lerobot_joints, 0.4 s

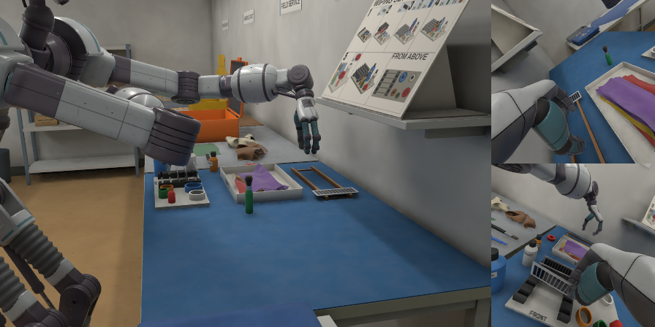R joints 98 -5 -101 130 22 -108 108, 352 293 107, 11 17 -98, 93 32 16, 0, tips 21 48 153, 29 66 154, 5 65 154. L joints 89 56 -53 72 105 -76 -63, 803 431 127, 2 -2 -100, -34 94 -3, 64, tips 22 -16 154, 30 -100 154, 6 -100 155. Torso joints 419. Base. Camera 847 -1097 455, -16 96 -25, 99 16 -2
{"right_j1.pos": 98.1, "right_j2.pos": -4.9, "right_j3.pos": -100.7, "right_j4.pos": 129.6, "right_j5.pos": 22.3, "right_j6.pos": -107.6, "right_j7.pos": 107.7, "right_grip.pos": 0, "right_thumb_x.pos": 21.1, "right_thumb_y.pos": 47.9, "right_thumb_z.pos": 152.7, "right_index_x.pos": 29.2, "right_index_y.pos": 66.4, "right_index_z.pos": 154.2, "right_middle_x.pos": 5.3, "right_middle_y.pos": 65.1, "right_middle_z.pos": 154.2, "left_j1.pos": 88.8, "left_j2.pos": 56.2, "left_j3.pos": -53.0, "left_j4.pos": 72.1, "left_j5.pos": 104.8, "left_j6.pos": -76.0, "left_j7.pos": -63.1, "left_grip.pos": 53, "left_thumb_x.pos": 21.9, "left_thumb_y.pos": -16.0, "left_thumb_z.pos": 153.6, "left_index_x.pos": 30.1, "left_index_y.pos": -99.5, "left_index_z.pos": 154.4, "left_middle_x.pos": 5.7, "left_middle_y.pos": -100.3, "left_middle_z.pos": 154.8, "t1.pos": 419.0, "forward.pos": 0.0, "left.pos": 0.0, "turn_left.pos": 0.0}

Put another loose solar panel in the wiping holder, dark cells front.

{"right_j1.pos": 94.2, "right_j2.pos": -3.6, "right_j3.pos": -100.7, "right_j4.pos": 128.4, "right_j5.pos": 18.3, "right_j6.pos": -106.9, "right_j7.pos": 104.5, "right_grip.pos": 0, "right_thumb_x.pos": 21.4, "right_thumb_y.pos": 63.9, "right_thumb_z.pos": 146.8, "right_index_x.pos": 28.9, "right_index_y.pos": 57.1, "right_index_z.pos": 150.7, "right_middle_x.pos": 6.0, "right_middle_y.pos": 58.9, "right_middle_z.pos": 151.3, "left_j1.pos": 89.2, "left_j2.pos": 55.6, "left_j3.pos": -53.3, "left_j4.pos": 71.2, "left_j5.pos": 104.4, "left_j6.pos": -76.3, "left_j7.pos": -63.3, "left_grip.pos": 53, "left_thumb_x.pos": 21.8, "left_thumb_y.pos": -16.1, "left_thumb_z.pos": 153.7, "left_index_x.pos": 30.0, "left_index_y.pos": -99.5, "left_index_z.pos": 154.4, "left_middle_x.pos": 5.7, "left_middle_y.pos": -100.4, "left_middle_z.pos": 154.7, "t1.pos": 418.4, "forward.pos": 0.1, "left.pos": 0.1, "turn_left.pos": 0.0}
